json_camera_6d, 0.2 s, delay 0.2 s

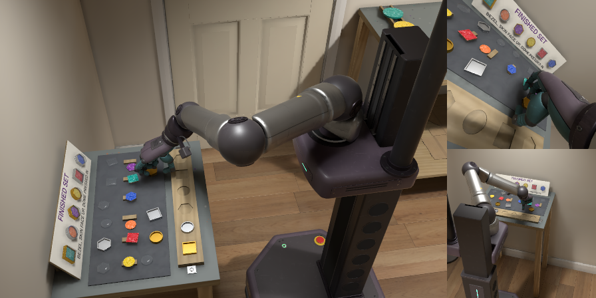R -202 76 1406, 0 69 72, -98 13 -13, 24, tips 16 20 107, 16 74 108, 6 43 74, -10 41 65, -22 39 60. Base. Camera 1917, -1 -71 -70
{"arm": {"position": [-0.202, 0.076, 1.406], "rotation": [0.182, 0.712, -0.678, -0.983, 0.130, -0.127], "gripper": 0.024, "thumb": [0.016, 0.020, 0.107], "index": [0.016, 0.074, 0.108], "middle": [0.006, 0.043, 0.074], "ring": [-0.010, 0.041, 0.065], "little": [-0.022, 0.039, 0.060]}, "base": [0.000, 0.000, 0.000]}

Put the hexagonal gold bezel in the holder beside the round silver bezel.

{"arm": {"position": [-0.226, 0.051, 1.444], "rotation": [0.095, 0.697, -0.711, -0.995, 0.071, -0.064], "gripper": 0.024, "thumb": [0.016, 0.020, 0.107], "index": [0.016, 0.074, 0.108], "middle": [0.006, 0.043, 0.074], "ring": [-0.010, 0.041, 0.065], "little": [-0.021, 0.038, 0.059]}, "base": [0.000, 0.000, 0.000]}
